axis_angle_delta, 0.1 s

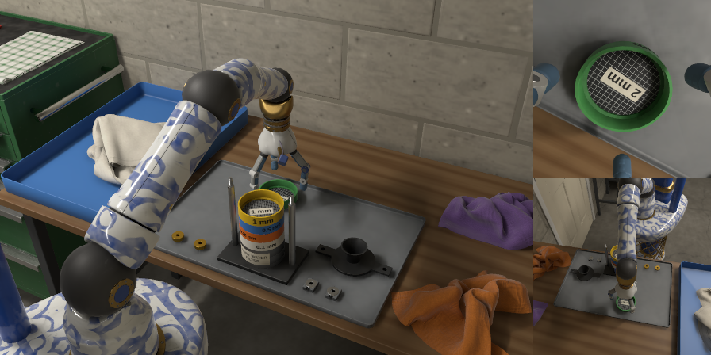R 595 239 64, 0 0 -100, -50 87 0, 109, tips 0 -63 147, 54 31 147, -55 31 147. Base. Camera -129 -690 912, 49 65 -58, 79 -61 -3

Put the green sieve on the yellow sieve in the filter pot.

position: -0.1 0.0 -1.4; gripper: 11.0; thumb: 0.0 -0.1 0.0; index: 0.1 0.0 0.0; middle: 0.0 -0.1 0.0
base: 0.0 0.0 0.0
